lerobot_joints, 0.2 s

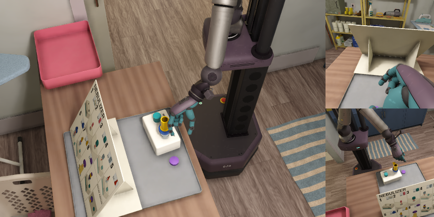R joints -64 30 3 111 79 -27 -9, 339 484 215, 5 54 -84, 100 -5 3, 31, tips 15 15 124, 15 78 125, 6 44 74, -10 40 66, -21 39 60. Torso joints 734. Base. Camera 488 1184 1345, -7 -58 -81, -99 13 -1
{"j1.pos": -64.0, "j2.pos": 30.2, "j3.pos": 3.4, "j4.pos": 111.2, "j5.pos": 78.8, "j6.pos": -27.2, "j7.pos": -8.7, "grip.pos": 32, "thumb_x.pos": 15.1, "thumb_y.pos": 15.4, "thumb_z.pos": 124.1, "index_x.pos": 14.8, "index_y.pos": 78.4, "index_z.pos": 125.2, "middle_x.pos": 6.4, "middle_y.pos": 43.7, "middle_z.pos": 74.3, "ring_x.pos": -10.0, "ring_y.pos": 40.4, "ring_z.pos": 66.1, "little_x.pos": -21.5, "little_y.pos": 38.7, "little_z.pos": 59.7, "t1.pos": 733.6, "forward.pos": 0.0, "left.pos": 0.0, "turn_left.pos": 0.0}

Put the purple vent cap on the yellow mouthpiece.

{"j1.pos": -68.2, "j2.pos": 34.6, "j3.pos": 4.8, "j4.pos": 106.5, "j5.pos": 93.7, "j6.pos": -38.7, "j7.pos": -10.4, "grip.pos": 32, "thumb_x.pos": 14.9, "thumb_y.pos": 15.6, "thumb_z.pos": 124.1, "index_x.pos": 14.8, "index_y.pos": 78.3, "index_z.pos": 125.1, "middle_x.pos": 6.4, "middle_y.pos": 43.6, "middle_z.pos": 73.8, "ring_x.pos": -10.0, "ring_y.pos": 40.6, "ring_z.pos": 66.1, "little_x.pos": -21.0, "little_y.pos": 39.2, "little_z.pos": 59.4, "t1.pos": 733.6, "forward.pos": 0.0, "left.pos": 0.1, "turn_left.pos": 0.0}
